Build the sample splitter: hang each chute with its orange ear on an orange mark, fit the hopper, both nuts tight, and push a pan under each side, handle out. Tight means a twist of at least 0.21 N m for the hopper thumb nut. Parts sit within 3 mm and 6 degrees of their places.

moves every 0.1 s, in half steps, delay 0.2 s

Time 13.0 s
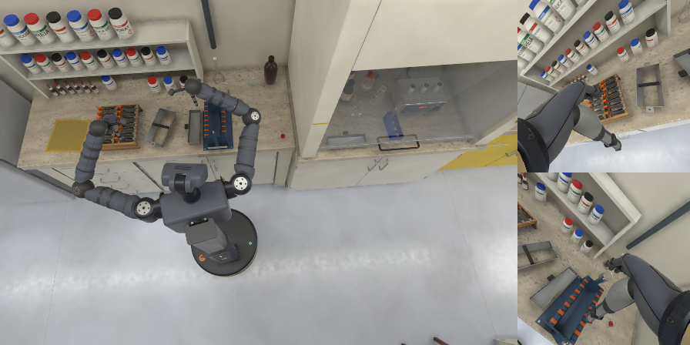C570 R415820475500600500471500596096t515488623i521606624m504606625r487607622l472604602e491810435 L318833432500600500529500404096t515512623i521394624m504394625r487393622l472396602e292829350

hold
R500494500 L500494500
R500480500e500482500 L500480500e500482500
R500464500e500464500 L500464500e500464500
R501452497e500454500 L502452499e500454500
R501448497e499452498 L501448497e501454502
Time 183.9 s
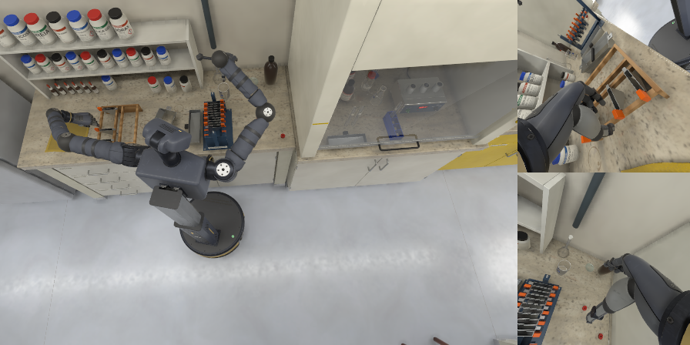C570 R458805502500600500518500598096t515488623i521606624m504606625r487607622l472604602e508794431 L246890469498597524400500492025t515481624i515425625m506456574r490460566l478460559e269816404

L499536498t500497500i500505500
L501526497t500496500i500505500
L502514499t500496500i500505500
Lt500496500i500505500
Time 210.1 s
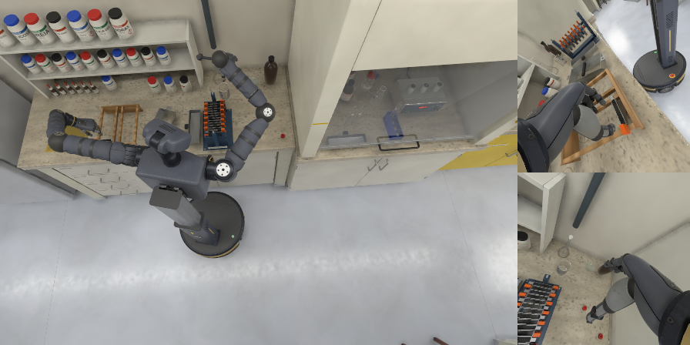C570 R458805502500600500518500598096t515488623i521606624m504606625r487607622l472604602e508794431 L253886452500600500400500492027t515483625i516424626m507457574r490460566l479461560e269803398

L496512500
L500504500500500500500
hold
hold
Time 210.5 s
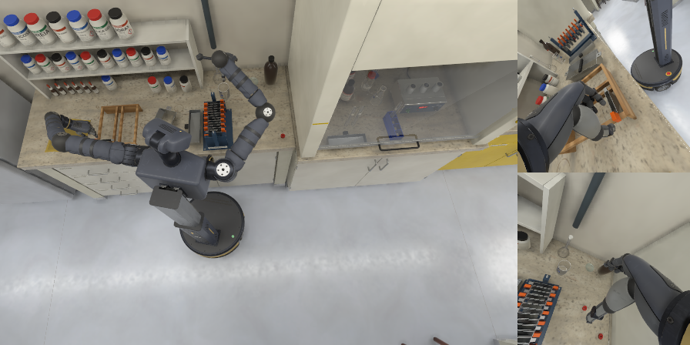C570 R458805502500600500518500598096t515488623i521606624m504606625r487607622l472604602e508794431 L247889451500600500400499493027t515483625i516424626m507457574r490460566l479461560e269808400

hold
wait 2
L500508500t500495500i500507499
L499520498
L501534497t500495500i500506500
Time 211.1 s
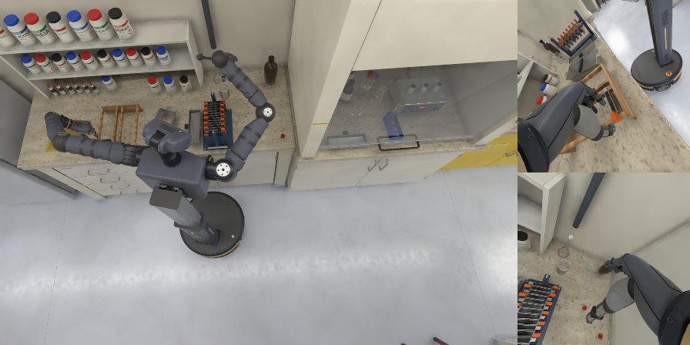C570 R458805502500600500518500598096t515488623i521606624m504606625r487607622l472604602e508794431 L247889451500600500400500493027t515482625i516424626m507457574r490460566l479461560e269808400

L501540497500498500500t500495500i500504500
L500538500t500495500i500504500
L500528500t500495500i500505500
L502514499t500495500i500505500
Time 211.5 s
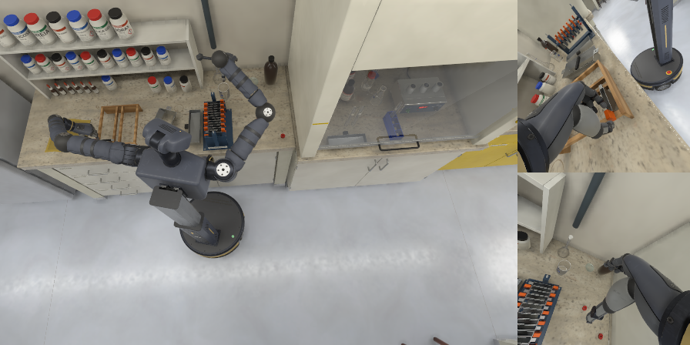C570 R458805502500600500518500598096t515488623i521606624m504606625r487607622l472604602e508794431 L247896450500600500400500492016t515476625i516432626m507457574r490460566l479461560e269812402

Lt500495500i500505500
Lt500495500i500506500
Lt500498499i500502499
Lt500494498i501506498m500500499r500500498l500500498
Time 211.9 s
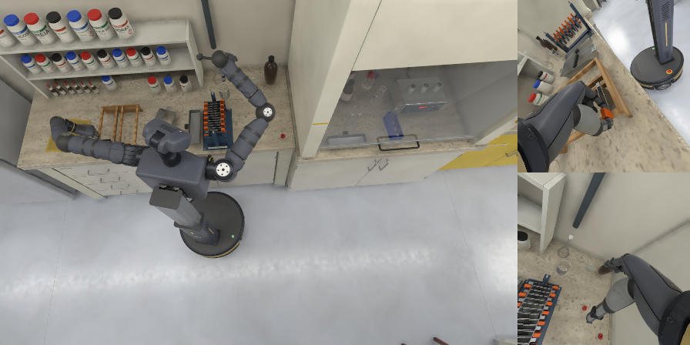C570 R458805502500600500518500598096t515488623i521606624m504606625r487607622l472604602e508794431 L247899450500600500400500492009t515471625i516437626m507457574r490460566l479461560e269814403

Lt500492497i501507497m500500497r500500497l501500497
Lt500492498i501508498
Lm500500497r500500497l501499497
Li501507498m500500497r500500497
Lm500500497l500500498
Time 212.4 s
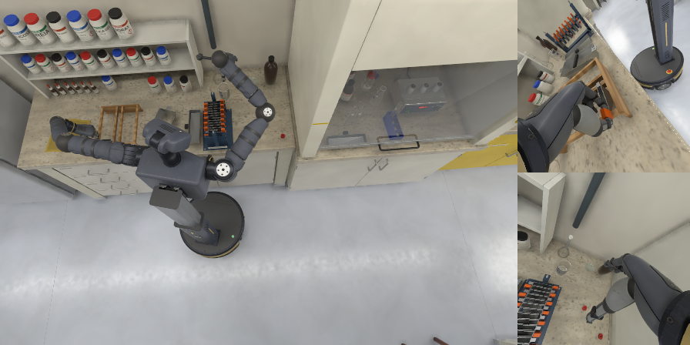C570 R458805502500600500518500598096t515488623i521606624m504606625r487607622l472604602e508794431 L247899450500600500400500492008t515470624i516438625m507457572r490460563l479461557e269814403

L500498500m500500497r500500497l500500498
L500488500
L500476500t501492498m500500497r499499498l500499498
L500454500
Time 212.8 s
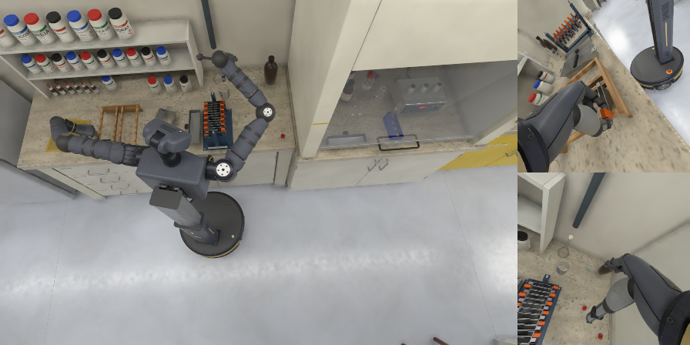C570 R458805502500600500518500598096t515488623i521606624m504606625r487607622l472604602e508794431 L247899450500600500400500492008t515470624i516439625m507456568r491460560l479461554e269814403

L502436499
L501422497m500499499r500499499l500499499
L502420499
L507418501
